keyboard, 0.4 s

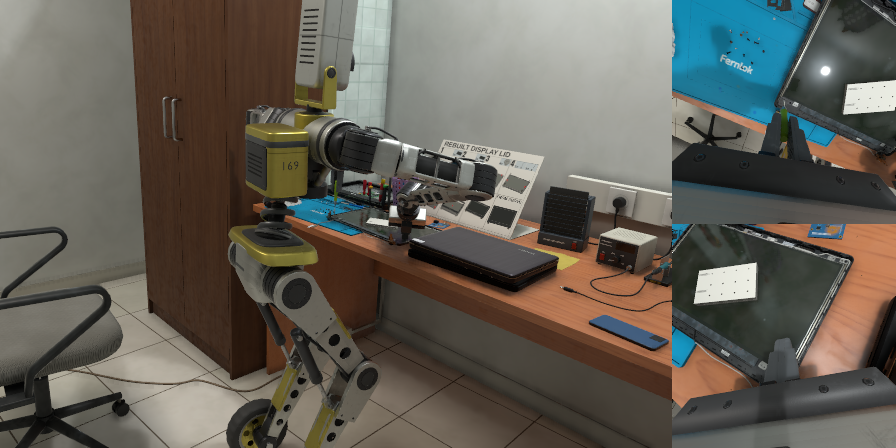R 244 548 1726, 7 78 62, 99 2 -13, 0. L 20 450 1921, -3 100 2, 82 3 -57, 10. Base. Camera 1320, 1 29 96, 100 -4 0

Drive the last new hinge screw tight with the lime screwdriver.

L> a2 s1 i1 q51 l1 x10
